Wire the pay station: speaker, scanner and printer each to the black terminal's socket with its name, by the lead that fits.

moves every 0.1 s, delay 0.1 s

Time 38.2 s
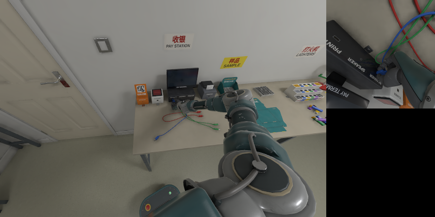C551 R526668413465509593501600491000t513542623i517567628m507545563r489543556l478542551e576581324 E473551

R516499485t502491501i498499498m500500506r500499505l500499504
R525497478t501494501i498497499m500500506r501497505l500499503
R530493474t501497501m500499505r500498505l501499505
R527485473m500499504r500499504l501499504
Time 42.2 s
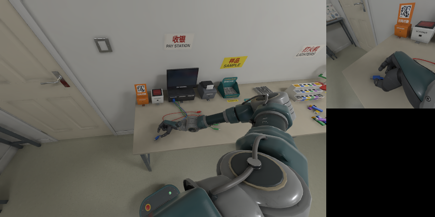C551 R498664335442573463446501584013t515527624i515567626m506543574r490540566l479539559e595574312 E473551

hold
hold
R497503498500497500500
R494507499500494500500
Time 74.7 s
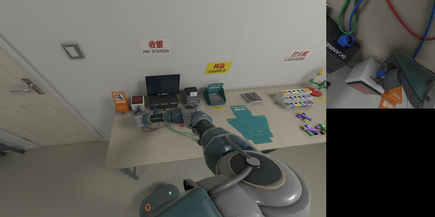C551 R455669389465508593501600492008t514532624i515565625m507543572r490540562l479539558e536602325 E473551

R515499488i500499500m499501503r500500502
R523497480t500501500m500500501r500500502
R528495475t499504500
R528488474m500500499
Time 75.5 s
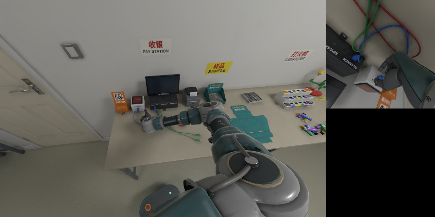C551 R471661374465508593501600491011t515528625i515565625m506544574r490540566l479539559e556597324 E473551

R501479490
R501490494
R500496498
hold
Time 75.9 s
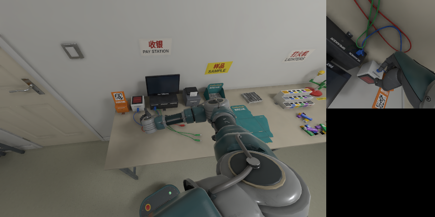C551 R472652370465508593501600491011t515528625i515565625m506544574r490540566l479539559e560594325 E473551

hold
B500501501
B503507507
B509519520
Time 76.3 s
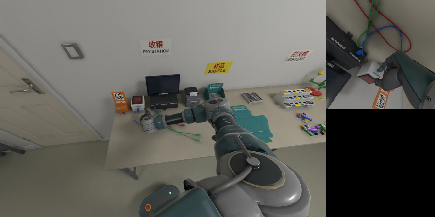C551 R472651370465508593501600492011t515528625i515565625m506544574r490540566l479539559e560594325 E473551

B515533535
B519545547
B522553555
R499499498 B523557560
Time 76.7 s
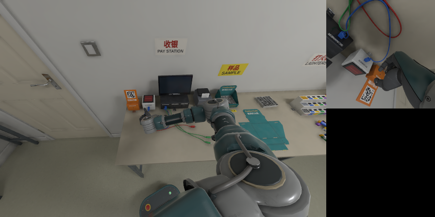C551 R470651370465508593501600492011t515528625i515565625m506544574r490540566l479539559e558594325 E473551

B523557560
B522553556
B519546549
B515535539
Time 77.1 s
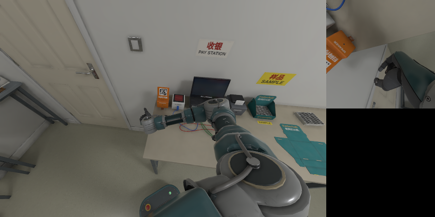C551 R472651370465508593501600492011t515528625i515565625m506544574r490540566l479539559e561594325 E473551

B510523525
B504510511
hold
hold
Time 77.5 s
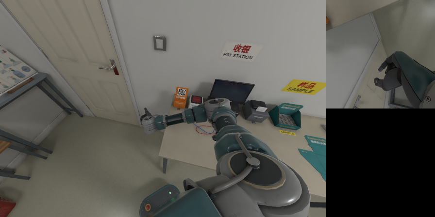C551 R473651370465508593501600492011t515528625i515565625m506544574r490540566l479539559e563594325 E473551

hold
hold
hold
hold
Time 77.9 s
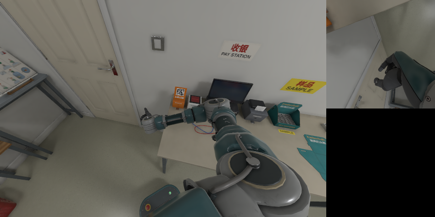C551 R472651370465508593501600492011t515528625i515565625m506544574r490540566l479539559e560594325 E473551

hold
hold
hold
hold
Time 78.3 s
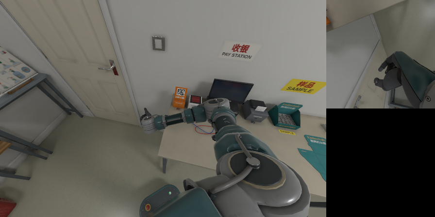C551 R472651370465508593501600492011t515528625i515565625m506544574r490540566l479539559e560594325 E473551

E494500
E472497
E440493
E406488
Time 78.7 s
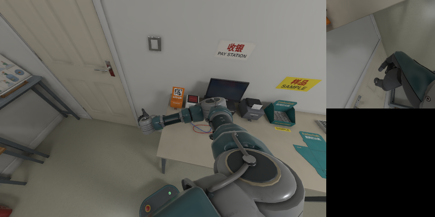C551 R464651368460508591502600492011t515528625i515565625m506544574r490540566l479539559e555594328 E470550

E381485
E370484
E376485
E399487
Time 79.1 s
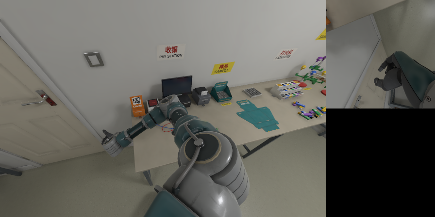C547 R406652334422508562505600493011t515528625i515565625m506544574r490540566l479539559e505595342 E442547

E434492
hold
hold
hold
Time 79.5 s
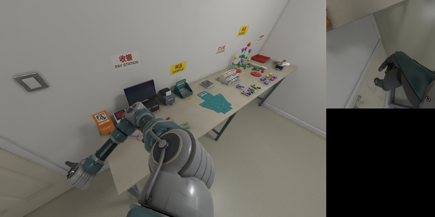C545 R381653303407508537507600495011t515528625i515565625m506544574r490540566l479539559e474596338 E425545

hold
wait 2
R507498502500501498500t500498500i500502500
R515497507499503495500
R528495514498506491500i500501500
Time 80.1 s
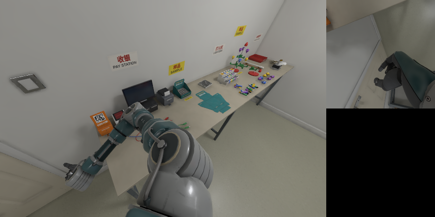C545 R382653302407509537508600495011t515528625i515566625m506544574r490540566l479539559e473595338 E425545

R539494520497508488500
R549493527496510484500
R555493531496511482500
R558493532496512481500
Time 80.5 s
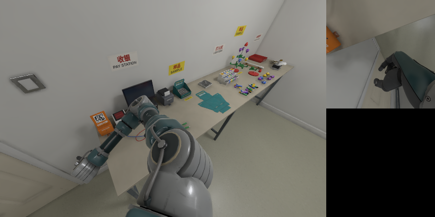C545 R397651311415527545524596489013t515527624i515566625m506544574r490540566l479539559e481589345 E425545

R558494533496512480500
R557495534496512480500
R555497535496512480500
R555499537495513480500
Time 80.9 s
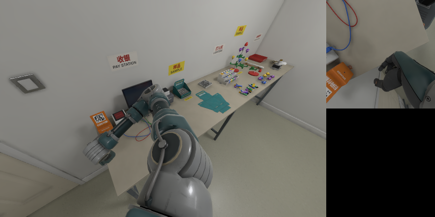C545 R422650325434551555547585477013t515527625i515566625m506544574r490540566l479539559e495579353 E425545

R555500538495513480500
R554502539496513480500
R553504539496512480500
R551506540496512480500
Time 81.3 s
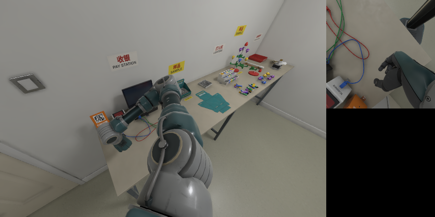C545 R446651341462570561564567462013t515527625i515566625m506544574r490540566l479539559e509570356 E425545

R550508541496512480500
R549510542496512480500
R549511543496512481500
R548512543496512481500
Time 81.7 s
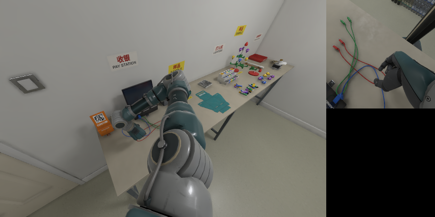C545 R469655359495581559572544446013t515527625i515566625m506544574r490540566l479539559e518566356 E425545

R548513543496512481500
R546515543496511481500
R545515544496511481500e483514499
R541514540496510483500
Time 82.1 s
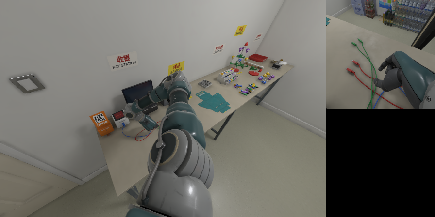C545 R490661378527581552570520432013t515527625i515566625m506544574r490540566l479539559e517568356 E425545

R534512535497509486500
R525509524498506490500
R516505514500504494500
R508501505
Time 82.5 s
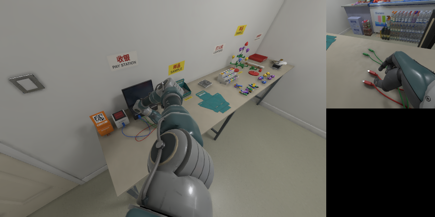C545 R506666392550576542563501422013t515527625i515566625m506544574r490540566l479539559e509575354 E425545

R503500500500500499500
R500499499
hold
R501499499
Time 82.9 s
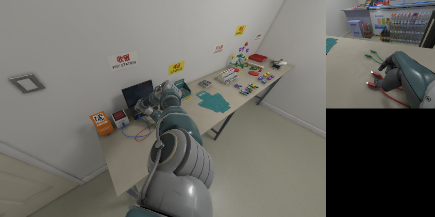C545 R508667394553575541562500421013t515527625i515566625m506544574r490540566l479539559e508577354 E425545

R504502498501501500500
R507506497501503500500
R511511496500506500500
R515514496500507500500
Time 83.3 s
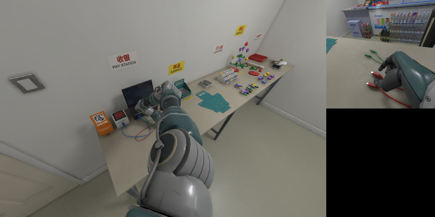C545 R509668394553574541560500420013t515527625i515566625m506544574r490540566l479539559e508578354 E425545

R513512496500506500500
R508508497500504500500
R504507497
R502508498
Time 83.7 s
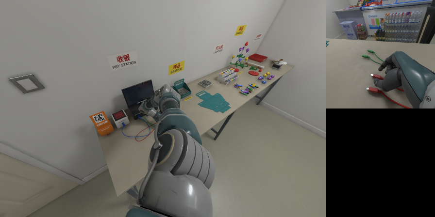C545 R514673393557574536553500415013t515527625i515566625m506544574r490540566l479539559e507582352 E425545

R501510498
R501510498
R500509498
R500505499
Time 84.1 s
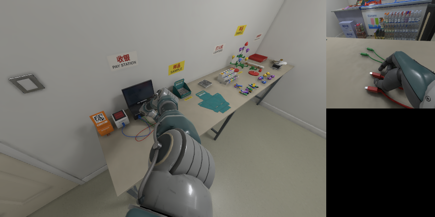C545 R514678393557574536553500415013t515527625i515566625m506544574r490540566l479539559e504586351 E425545

Rt499500500
hold
R501502499t497500500
Ri499501500
Rt497499500
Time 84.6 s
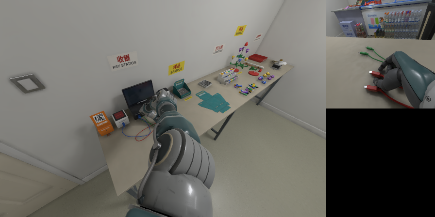C545 R514679393557574536553500415013t517527624i516567625m506544574r490540566l479539559e503588351 E425545

hold
R501501499t497502500i499498500
R501500499500499501500t498504500i500496500
R501499499i500495500
Rt498505500i500494500
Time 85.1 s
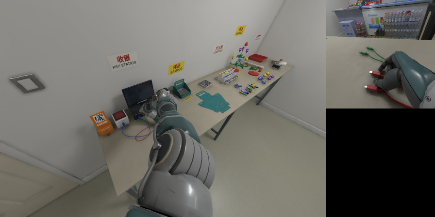C545 R514678393557574536554500416010t516529625i515565626m506544574r490540566l479539559e504587351 E425545

Rt499504500i500495500
Rt499505500i501494500
Rt499505500i501494500
Rt499505500i501494500
